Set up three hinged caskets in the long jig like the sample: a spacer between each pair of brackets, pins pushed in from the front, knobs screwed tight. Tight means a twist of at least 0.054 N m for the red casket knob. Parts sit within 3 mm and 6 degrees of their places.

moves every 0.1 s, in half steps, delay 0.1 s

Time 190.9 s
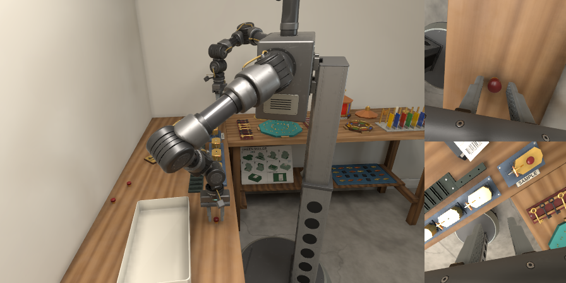C525 R506624630500600500534500594040e549531666 L496688460500600500400500501032e468583413

hold
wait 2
L502498501
L502490501
L501476502
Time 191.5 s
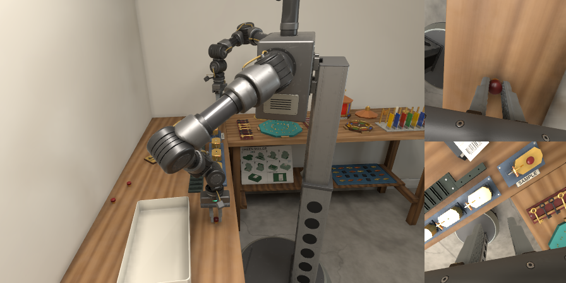C525 R506624630500600500534500594040e549531666 L496689460500600500400500501020e468583413

L500444508500498500500e480468511
L499416518498494499500e464454528
L501404552498486499500e443454578
L503416585498480499500e430466633
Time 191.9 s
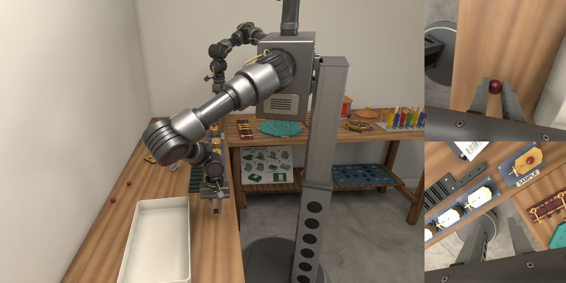C525 R506624630500600500534500594040e549531666 L496677462500600500400500498020e465578414

L503444623498472499500e431482685
L504474646498466499500e451494704
L506492661500462500500e476502704
L508498661500460500500
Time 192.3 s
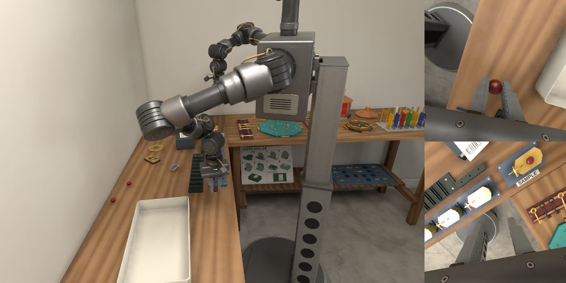C525 R506624630500600500534500594040e549531666 L496668485501600500402500480020e454574443

L507500657500460500500
L507500657500460500500
L506500659502462501500
L507498655501464502500e537498627
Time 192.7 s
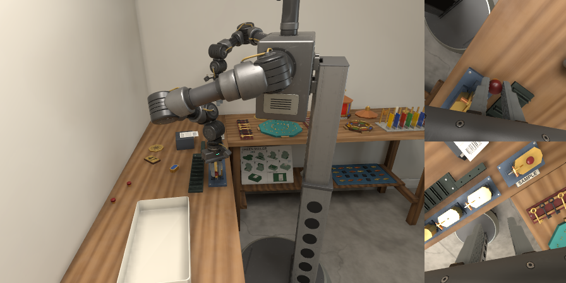C525 R506624630500600500534500594040e549531666 L498668515501600499410500456020e454574475

L506498638502466501500e538496607
L505500617502472501500
L503504575500482500500
L502506540500490500500
